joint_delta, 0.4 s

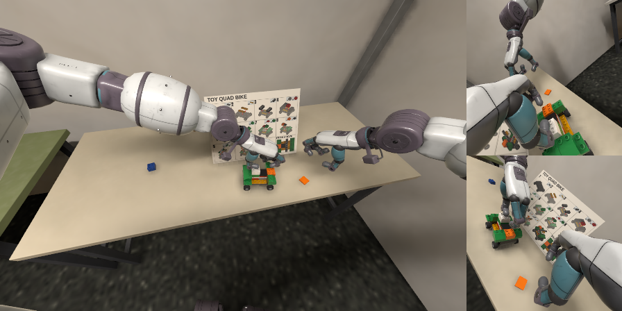R joints 133 73 -121 123 77 -36 11, 617 -273 129, 1 0 -100, 74 67 1, 26, tips 24 26 133, 25 90 135, 9 54 93. L joints 124 36 -117 116 89 -21 -9, 582 -75 102, 3 -16 -99, -11 98 -16, 22, tips 24 -29 132, 25 -88 135, 9 -54 93. Torso joints 417. Base. Head 6 51. Camera 216 8 604, 63 7 -77, 11 -99 0

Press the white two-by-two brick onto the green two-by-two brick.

R497498498497499503500501t500500499i500500500m500500499 L493505500499519512474507t499506504i500501500m499500500 T502 B500500500
